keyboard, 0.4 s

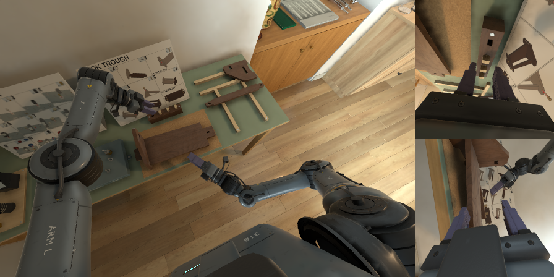R -71 633 144, -83 0 56, 0 -100 0, 66. L -283 600 390, 47 86 20, -39 0 92, 34. Base. Camera 702, 0 93 36, 100 0 0

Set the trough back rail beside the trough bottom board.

R> d39 r39 w47 k11 l4 x4 L> d6 f2 w4
